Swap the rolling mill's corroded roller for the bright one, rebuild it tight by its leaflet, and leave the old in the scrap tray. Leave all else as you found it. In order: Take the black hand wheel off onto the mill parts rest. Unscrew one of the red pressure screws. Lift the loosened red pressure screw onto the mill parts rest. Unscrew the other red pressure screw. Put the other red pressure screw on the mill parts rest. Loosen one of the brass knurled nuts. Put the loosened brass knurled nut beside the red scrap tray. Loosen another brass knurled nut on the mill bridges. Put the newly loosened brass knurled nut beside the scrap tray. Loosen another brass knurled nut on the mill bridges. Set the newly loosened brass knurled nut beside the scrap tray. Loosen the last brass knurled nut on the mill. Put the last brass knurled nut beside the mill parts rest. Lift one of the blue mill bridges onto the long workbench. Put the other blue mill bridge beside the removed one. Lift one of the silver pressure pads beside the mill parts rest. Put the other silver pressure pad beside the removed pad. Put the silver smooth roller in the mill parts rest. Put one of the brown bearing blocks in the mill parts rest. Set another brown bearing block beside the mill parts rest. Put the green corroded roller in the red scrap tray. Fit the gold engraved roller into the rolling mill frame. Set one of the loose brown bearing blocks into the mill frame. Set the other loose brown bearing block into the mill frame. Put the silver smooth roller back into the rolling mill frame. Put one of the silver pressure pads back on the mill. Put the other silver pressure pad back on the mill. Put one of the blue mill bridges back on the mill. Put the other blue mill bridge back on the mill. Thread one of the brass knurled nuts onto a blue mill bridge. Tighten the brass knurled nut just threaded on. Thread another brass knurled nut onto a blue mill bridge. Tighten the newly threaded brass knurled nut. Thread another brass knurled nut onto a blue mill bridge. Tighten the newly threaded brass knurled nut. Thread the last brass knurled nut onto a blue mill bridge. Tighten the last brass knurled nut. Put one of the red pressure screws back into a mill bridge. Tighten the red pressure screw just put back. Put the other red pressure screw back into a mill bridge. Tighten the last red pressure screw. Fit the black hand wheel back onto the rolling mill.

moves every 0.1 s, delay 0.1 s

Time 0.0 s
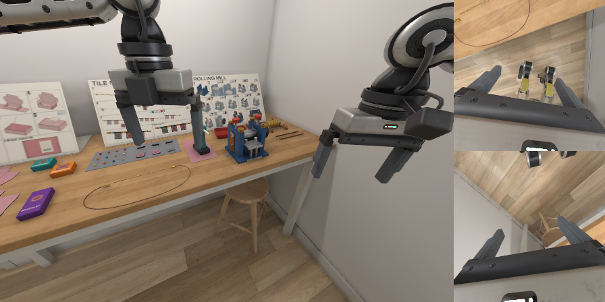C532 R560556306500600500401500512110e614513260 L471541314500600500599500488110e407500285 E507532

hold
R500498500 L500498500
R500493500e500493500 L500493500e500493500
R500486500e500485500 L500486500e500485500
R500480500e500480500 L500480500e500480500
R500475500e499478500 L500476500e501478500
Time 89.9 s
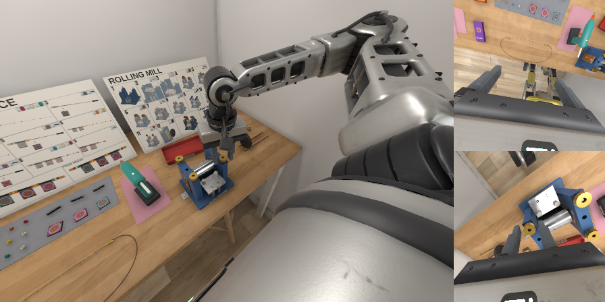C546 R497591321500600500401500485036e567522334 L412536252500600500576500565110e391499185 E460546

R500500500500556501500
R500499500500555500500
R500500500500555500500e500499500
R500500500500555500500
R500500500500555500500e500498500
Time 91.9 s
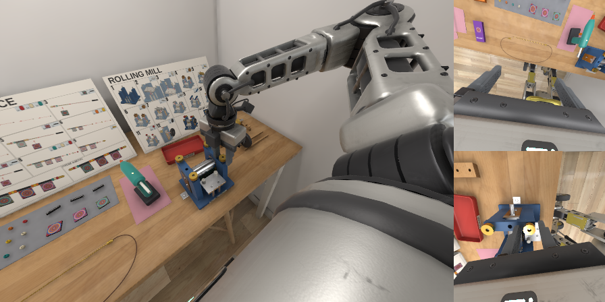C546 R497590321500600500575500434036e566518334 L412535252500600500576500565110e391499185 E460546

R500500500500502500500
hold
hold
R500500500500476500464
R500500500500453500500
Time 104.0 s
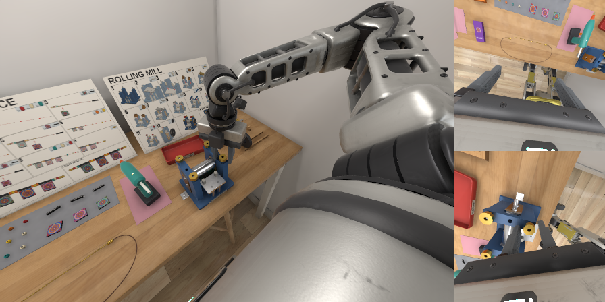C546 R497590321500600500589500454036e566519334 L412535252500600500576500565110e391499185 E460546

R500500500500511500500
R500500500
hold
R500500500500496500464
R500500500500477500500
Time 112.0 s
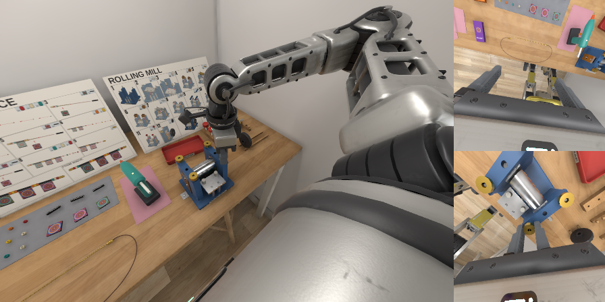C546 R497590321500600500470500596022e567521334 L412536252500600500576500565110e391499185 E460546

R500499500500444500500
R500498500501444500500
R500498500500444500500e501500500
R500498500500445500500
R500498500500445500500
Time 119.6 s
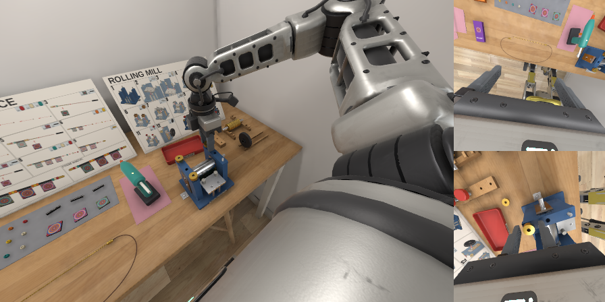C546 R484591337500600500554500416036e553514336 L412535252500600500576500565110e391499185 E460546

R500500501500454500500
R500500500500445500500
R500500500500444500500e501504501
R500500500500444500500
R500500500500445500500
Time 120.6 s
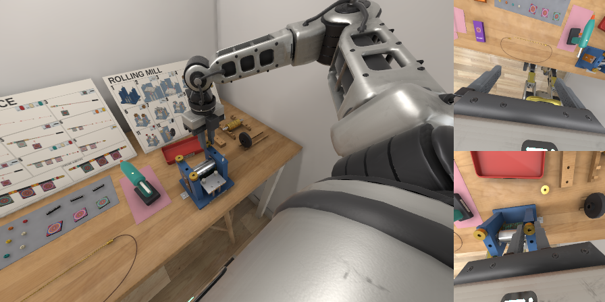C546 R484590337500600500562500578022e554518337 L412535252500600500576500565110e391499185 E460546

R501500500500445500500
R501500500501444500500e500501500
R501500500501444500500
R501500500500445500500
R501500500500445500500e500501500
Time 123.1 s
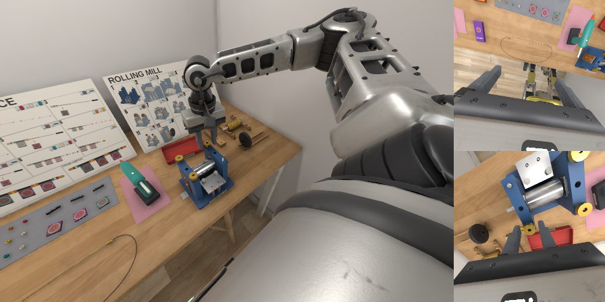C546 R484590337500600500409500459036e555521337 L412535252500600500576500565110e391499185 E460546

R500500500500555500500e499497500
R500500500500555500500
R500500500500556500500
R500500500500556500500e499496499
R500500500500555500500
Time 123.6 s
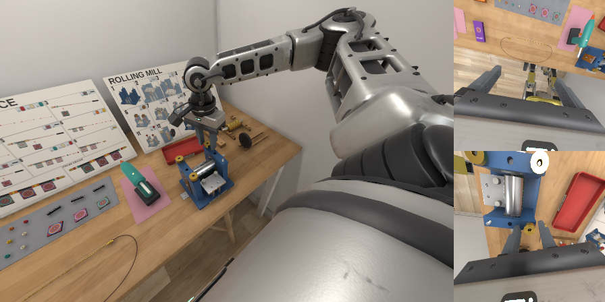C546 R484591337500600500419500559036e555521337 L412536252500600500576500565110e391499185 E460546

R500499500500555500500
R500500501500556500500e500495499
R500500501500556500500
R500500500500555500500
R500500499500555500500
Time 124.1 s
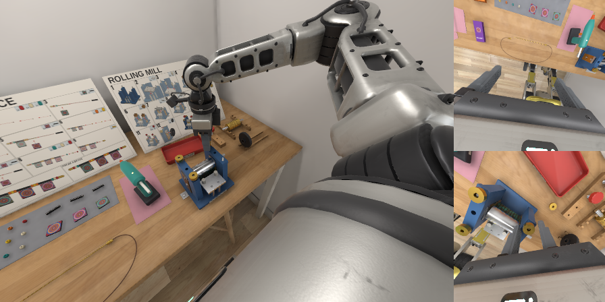C546 R484590337500600500510500599036e554518337 L412535252500600500576500565110e391499185 E460546

R500500500500555500500e500497500
R500500500500555500500
R500500500501556500500
R500500500500556500500e499496499
R500500500500555500500
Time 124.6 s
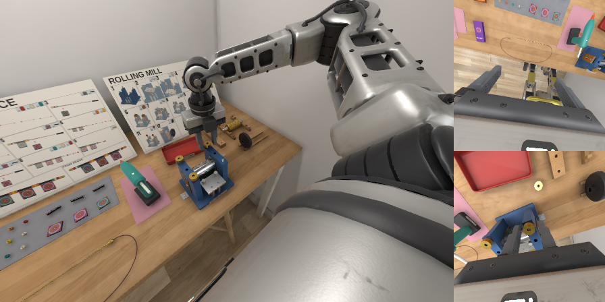C546 R484591337500600500591500541036e554518337 L412536252500600500576500565110e391499185 E460546

R500500500500555500500
R500500500500555500500e499495499
R500500500500556500500
R500500500500556500500
R500500500500552500500e499496499
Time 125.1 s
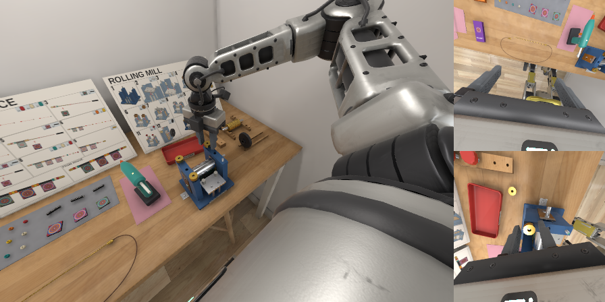C546 R484591337500600500582500442036e553515336 L412536252500600500576500565110e391499185 E460546

R500500500500532500500
R500500500500511500500
R500500500
hold
R500500500500496500464
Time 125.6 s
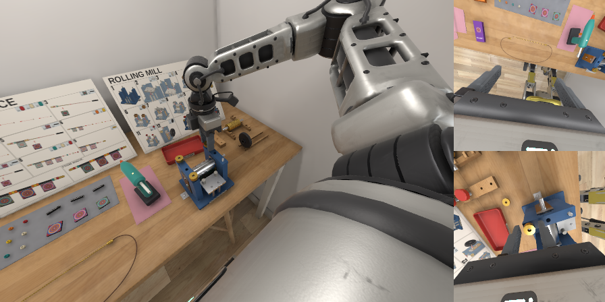C546 R484590337500600500553500415036e553514336 L412536252500600500576500565110e391499185 E460546

R500500500500477500500
R500500500500456500500
R500500500500446500500e501501500
R500500500500445500500
R500500500500445500500
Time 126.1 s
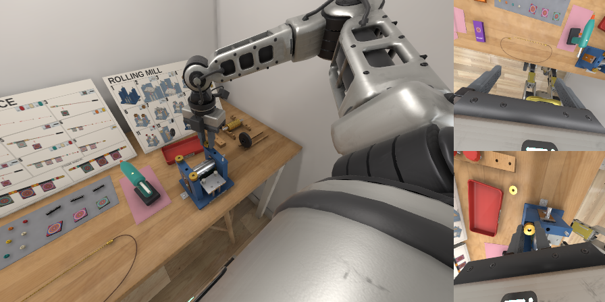C546 R484590337500600500594500465022e553515336 L412535252500600500576500565110e391499185 E460546

R500500500500444500500
R500500500500444500500e501503501
R501500500500445500500
R501500500500445500500
R501500500500444500500e501502500
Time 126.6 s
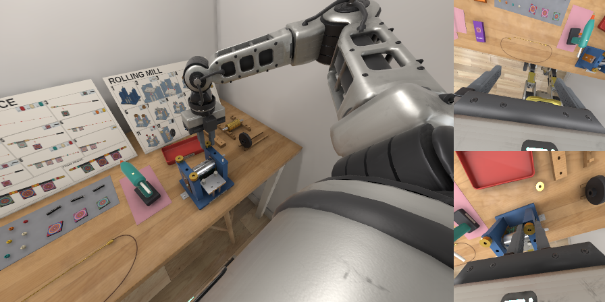C546 R484591337500600500578500563022e554517337 L412536252500600500576500565110e391499185 E460546

R501500500500444500500
R501500500500445500500
R501500500501445500500
R501500500501444500500e501501500
R501500500500444500500
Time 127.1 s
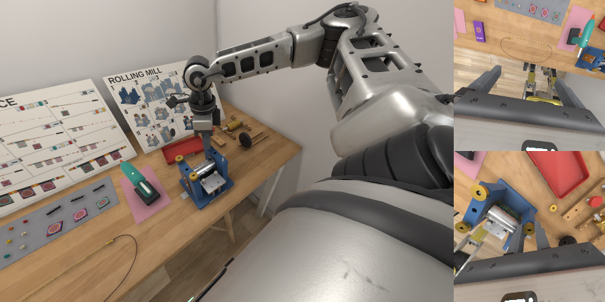C546 R484590337500600500484500599022e555519337 L412535252500600500576500565110e391499185 E460546

R501500500500445500500
R501500500500445500500e500501500
R501500500500444500500
R501500500501444500500
R501500500501445500500
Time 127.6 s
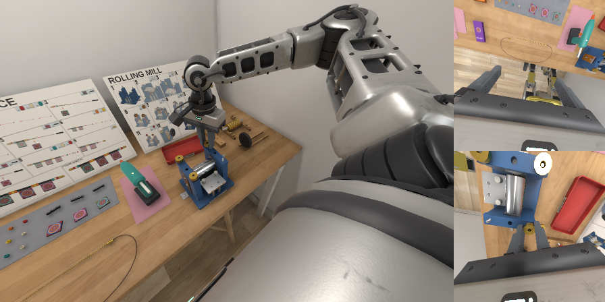C546 R484590337500600500403500526022e555521337 L412535252500600500576500565110e391499185 E460546

R500500500501445500500e500501500
R500500500500444500500
R500500500500444500500
R500500500500445500500e500500500
R500500500500445500500
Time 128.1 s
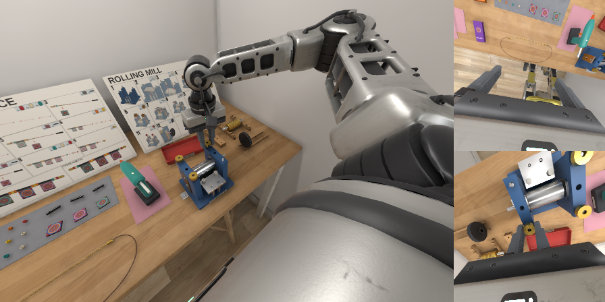C546 R484590337500600500422499437022e555522337 L412535252500600500576500565110e391499185 E460546

R500500500501448500500
R500500500501467500500
hold
hold
R500500500500500499500
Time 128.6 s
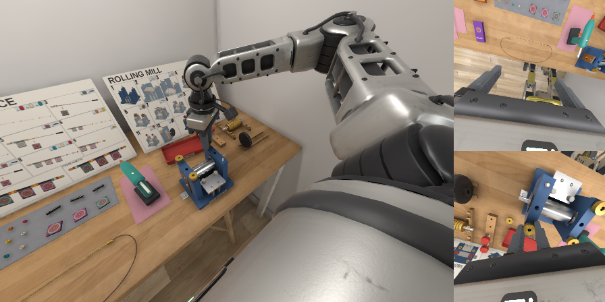C546 R484590337499600500471500404022e556522337 L412535252500600500576500565110e391499185 E460546

hold
hold
R500500500500523500514
R500500500500546500500e500497500
R500500500500555500500
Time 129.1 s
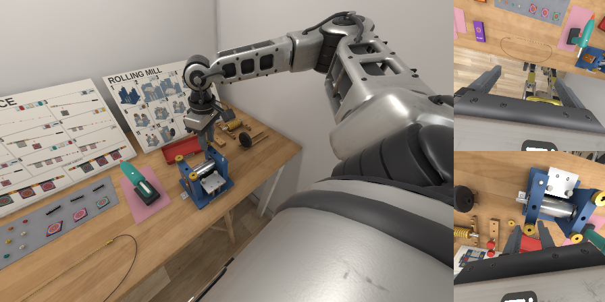C546 R484590337500600499450500413036e555523337 L412535252500600500576500565110e391499185 E460546

R500500500500556500500
R500501500500556500500e499496499
R500500500500555500500
R500499500500555500500
R500499500500556500500
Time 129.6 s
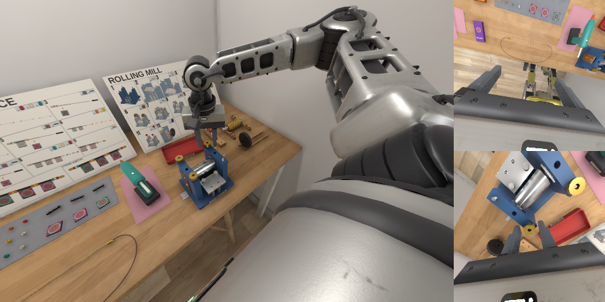C546 R484590337500600500400500499036e555521337 L412535252500600500576500565110e391499185 E460546

R500500501500556500500e499495499
R500500500500555500500
R500500500500555500500
R500500500500555500500
R500500500500556500500e500497500
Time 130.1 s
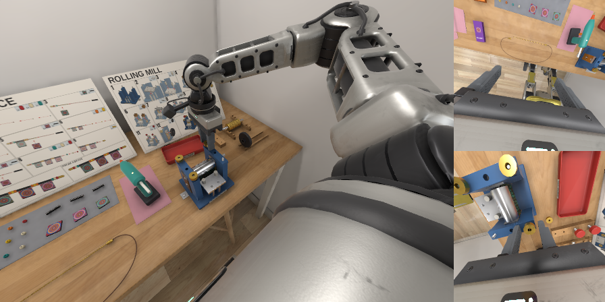C546 R484590337500600500449500586036e555519337 L412535252500600500576500565110e391499185 E460546

R500500500500556500500
R500500500500555500500
R500501500500555500500e499496499
R500500500500556500500
R500499500500556500500
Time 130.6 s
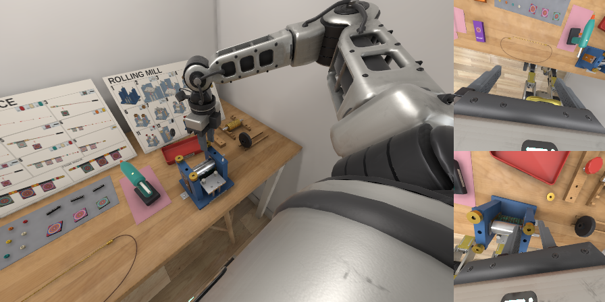C546 R484590337500600500549500587036e554518337 L412536252500600500576500565110e391499185 E460546

R500500500500555500500e499495499
R500500500500555500500
R500500500500555500500
R500500500500555500500
R500500500500556500500e498495499
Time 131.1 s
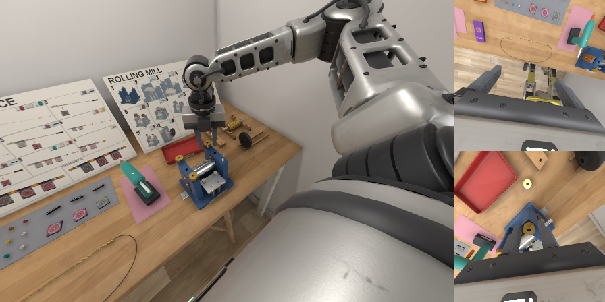C546 R484590337500600500600500502036e554516336 L412535252500600500576500565110e391499185 E460546

R500500500500556500500
R500500500500555500500
R500500500500551500500
R500500500500532500500
R500500500500512500500
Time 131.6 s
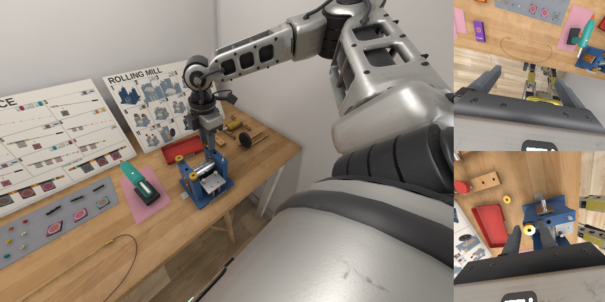C546 R484590337500600500557500418036e553515336 L412535252500600500576500565110e391499185 E460546

hold
hold
R500500500500476500464e499499500
R500500500500453500500
R500500500500445500500
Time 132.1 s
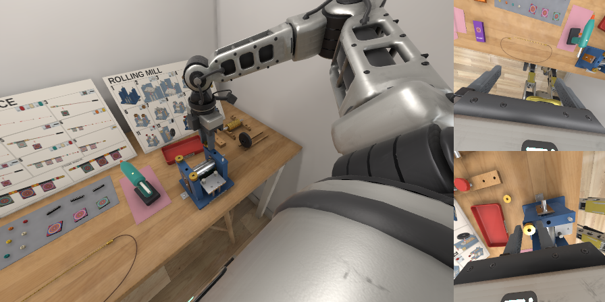C546 R484590337500600500572500431022e553515336 L412536252500600500576500565110e391499185 E460546

R500500500500445500500
R500500500500445500500e500501500
R500500500500445500500
R500500499500444500500
R501500499500444500500
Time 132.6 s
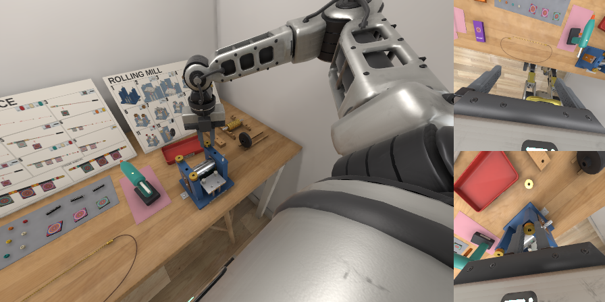C546 R484590337500600500596500526022e554516336 L412535252500600500576500565110e391499185 E460546

R501500500501444500500e500502500
R501500500501445500500
R501500500500445500500
R501500500500444499500
R501500500501444499500e500502501
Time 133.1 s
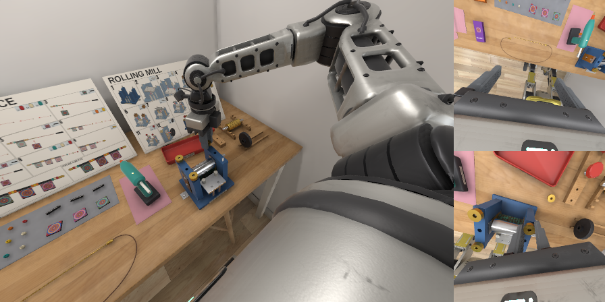C546 R484590337499600500526500597022e555518337 L412535252500600500576500565110e391499185 E460546

R501500500501445500500
R501500500500445500500
R501500500500444500500e500501500
R501500500501444500500
R501500501501445500500
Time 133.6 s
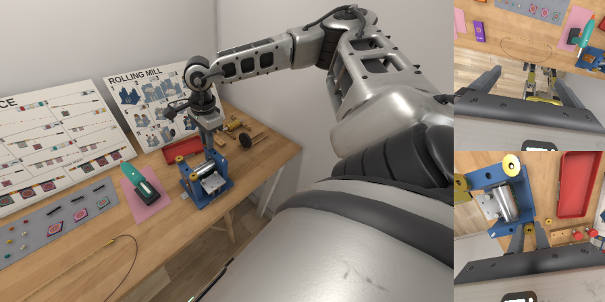C546 R484590337500600500429500570022e555520337 L412536252500600500576500565110e391499185 E460546

R501500501501445500500
R501500501501444500500e500501500
R501500501500444500500
R500500501500445500500
R500500501501445500500e499500500
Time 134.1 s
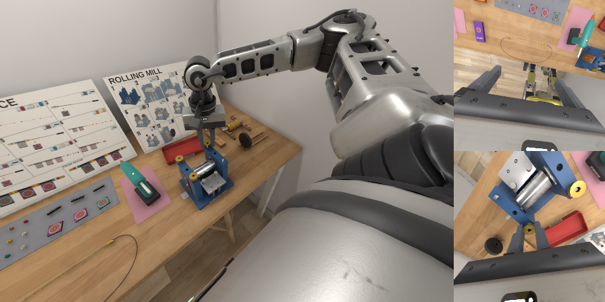C546 R484590337500600499407499464022e555522337 L412536252500600500576500565110e391499185 E460546

R500500501501445500500
R500500501501444500500
R500500501501448500500
R500500500500468500500
R500500500500488500500
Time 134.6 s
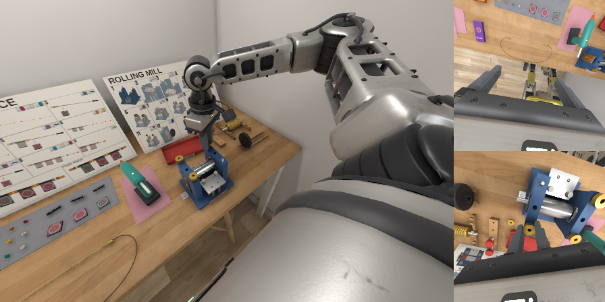C546 R484590337500600499467499406022e556523337 L412536252500600500576500565110e391499185 E460546

hold
hold
R500500500500524500514e499495499
R500500500500547500500
R500500500500555500500
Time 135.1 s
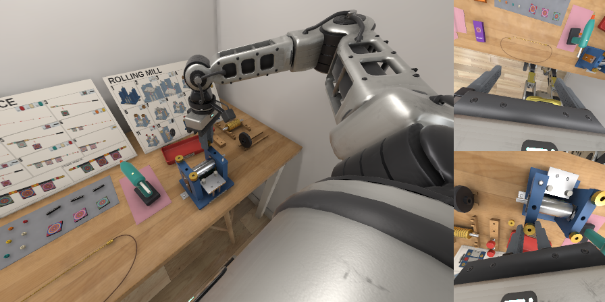C546 R484590337500600500450500414036e555522337 L412535252500600500576500565110e391499185 E460546

R500500500500555500500
R500500500500555500500e499497500
R500500500500556500500
R500500500500556500500
R500500500500555500500e499496499
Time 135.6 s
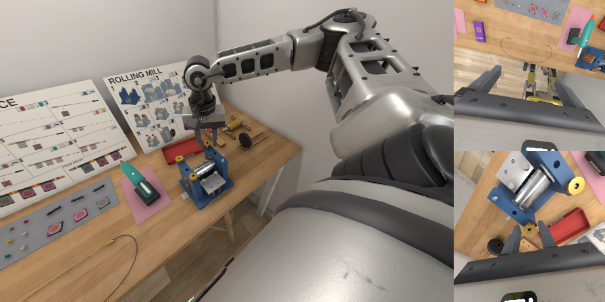C546 R484590337500600500400500500036e555521337 L412536252500600500576500565110e391499185 E460546

R500500500500555500500
R499500500500556500500
R500500500500556500500
R500500500500555501500e500495499
R500500500500555501500
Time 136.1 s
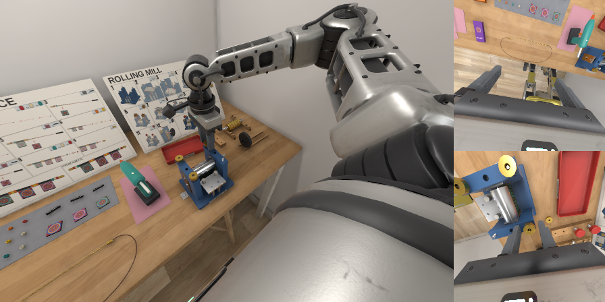C546 R484590337500600500459500591036e555519337 L412535252500600500576500565110e391499185 E460546

R500499500500555500500
R500500500500556500500
R500500500500556500500e499495499
R500500500500555500500
R500500500500555500500
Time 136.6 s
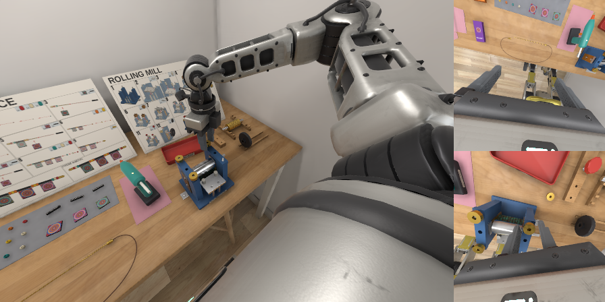C546 R484590337500600500558500581036e554517337 L412535252500600500576500565110e391499185 E460546

R500500500500555500500
R500500500500556500500e499494499
R500500500500556500500
R500500500500555500500
R500500500500555500500
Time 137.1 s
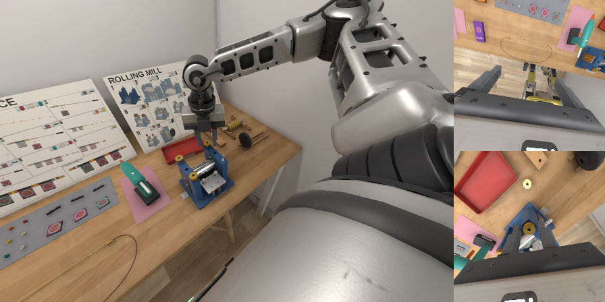C546 R484590337500600500600500501036e554516336 L412535252500600500576500565110e391499185 E460546

R500500500500556500500e499495499
R500500500500556500500
R500500500500551500500
R500500500500532500500
hold
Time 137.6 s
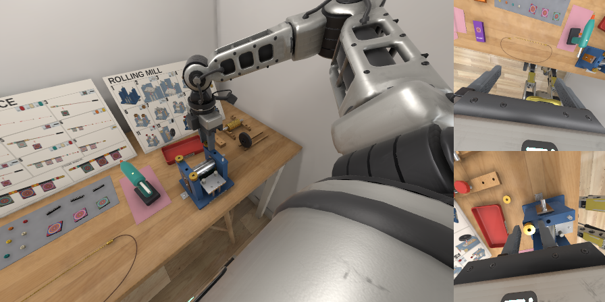C546 R484590337500600500557500418036e553514336 L412535252500600500576500565110e391499185 E460546

R500500500500502500500
hold
hold
R500500500500476500464
R500500500500453500500e501501500
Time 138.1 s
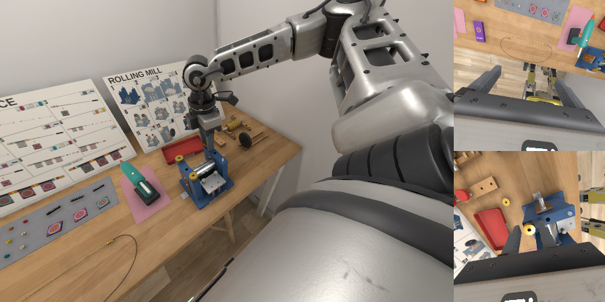C546 R484590337500600500557500418036e553514336 L412535252500600500576500565110e391499185 E460546

R500500500500445500500
R500500500500445500500
R500500500500444500500
R500500500500444500500e501503501
R500500500500445500500
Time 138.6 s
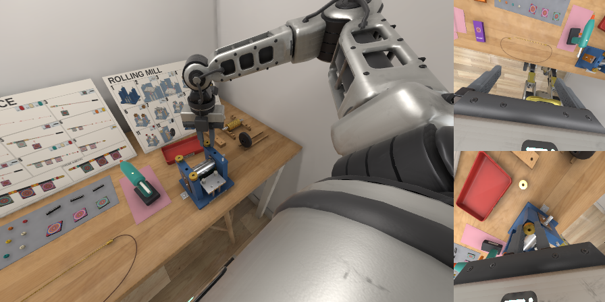C546 R484590337500600500600500506022e554516336 L412535252500600500576500565110e391499185 E460546

R500500500500445500500
R501500500500444500500e501502500
R501500500500444500500
R501500500500445500500
R500500500500445500500
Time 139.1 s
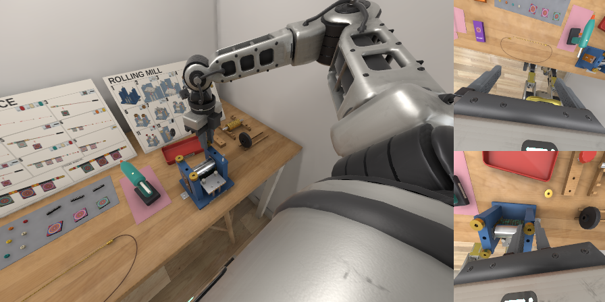C546 R484590337500600500545500589022e554518337 L412536252500600500576500565110e391499185 E460546

R500500500500444500500e500501500
R501500500500444500500
R501500500500445500500
R501500500500445500500
R500500500501445500500e500500500
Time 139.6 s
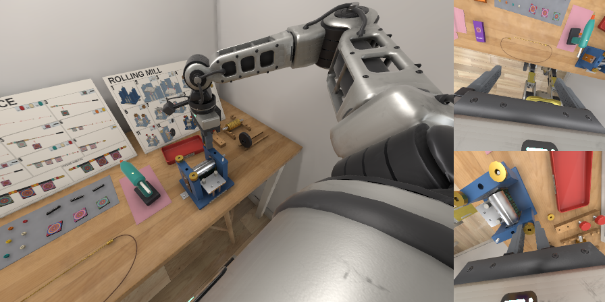C546 R484590337500600500446500584022e555520337 L412535252500600500576500565110e391499185 E460546

R500500500501444500500
R500500500500444500500
R501500500500445500500
R501500500500445500500e501501500
R500500500500444500500
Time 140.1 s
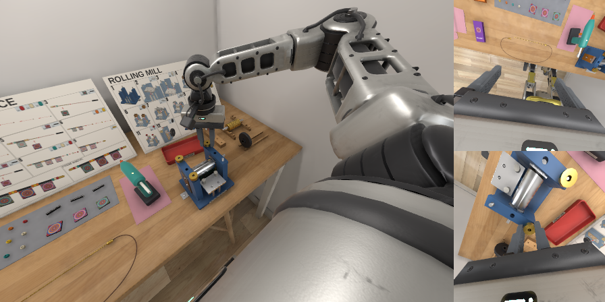C546 R484590337500600500400500495022e555521337 L412535252500600500576500565110e391499185 E460546

R500500500500444500500
R500500500500445500500e500501500
R500500500500445500500
R500500500500448500500
R500500500500467500500
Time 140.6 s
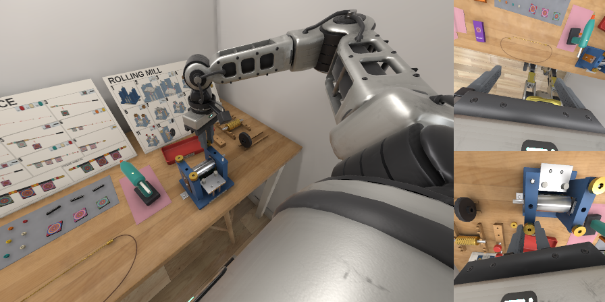C546 R484590337500600500453500412022e555522337 L412535252500600500576500565110e391499185 E460546

hold
hold
R500500500500500500500
hold
R500500500500504500514
R500500500500523500500e500495499
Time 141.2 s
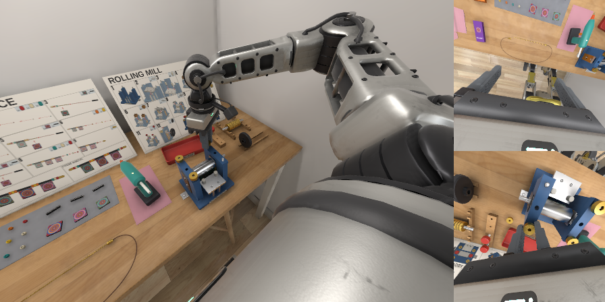C546 R484590337500600500471500404022e555523337 L412535252500600500576500565110e391499185 E460546

R500500500500544500500
R500499500500553500500
R500500500500555500500
R500500500500556500500
R500500500500556500500e499497500
